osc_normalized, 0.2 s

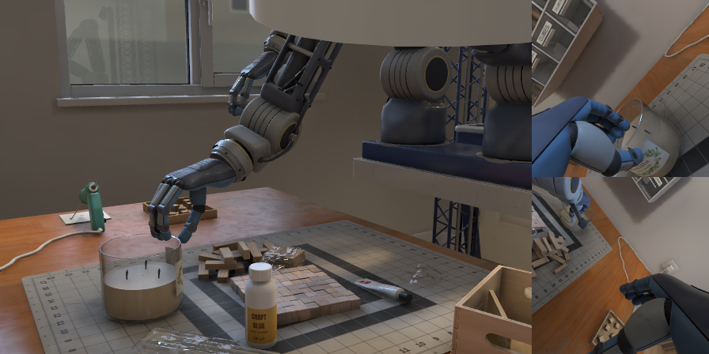R 558 -206 241, 0 0 -100, 100 0 0, 81, tips 13 -10 103, 18 89 104, 3 90 105, -11 90 102. L 840 40 93, 35 5 -93, -92 -13 -36, 25, tips 12 -21 104, 18 -58 105, 3 -59 105, -10 -59 102. Camera 1074 689 298, -50 -85 -19, -86 51 0

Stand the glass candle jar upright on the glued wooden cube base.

[0.000, 0.000, 0.000, 0.000, 0.000, 0.000, -1.00, 0.000, 0.000, 0.000, 0.000, 0.000, 0.000, 0.000, 0.000, 0.000, 0.000, 0.000, 0.000, 0.001, 0.002, -0.113, 0.000, 0.000, 0.000, 0.37, 0.000, 0.000, 0.000, 0.000, 0.000, 0.000, 0.000, 0.000, 0.000, 0.000, 0.000, 0.000]
